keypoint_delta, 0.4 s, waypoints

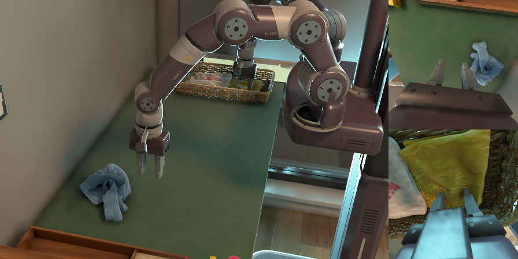R 224 939 1824, 0 100 1, 97 0 -24, 47. L -100 782 1043, 0 100 0, -95 0 32, 39. Base. Camera 1744, 1 53 85, 100 -2 0

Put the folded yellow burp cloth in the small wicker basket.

R501501500493500501507500498 L500500500500500501500500501 B500500500
